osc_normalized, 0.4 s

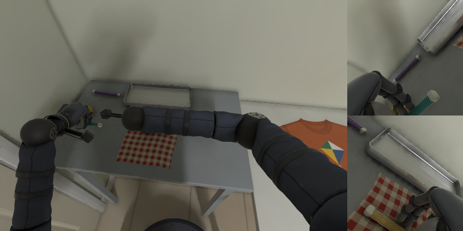R 514 87 16, 0 1 -100, 98 -21 0, 24, tips 15 27 125, 23 66 125, 6 66 126, -10 41 65, -21 39 59. L 511 312 64, 27 15 -95, -95 20 -24, 7, tips 15 -34 124, 23 -57 126, 6 -56 125, -10 -43 56, -22 -41 51. Base. Camera 125 -3 583, 61 -2 -79, -4 -100 0

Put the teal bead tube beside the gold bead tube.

[-0.109, -0.152, 0.212, 0.001, -0.001, 0.084, 0.29, 0.000, -0.013, 0.000, 0.000, 0.013, 0.000, 0.000, 0.013, 0.000, 0.000, -0.007, 0.004, 0.000, 0.000, 0.000, 0.000, 0.000, 0.000, 0.000, 0.000, 0.000, 1.00, 0.000, 0.000, 0.000, 0.000, 0.000, 0.000, 0.000, 0.000, 0.000, 0.000, 0.000, 0.000, 0.000, 0.000, 0.000, 0.000, 0.000, 0.000]
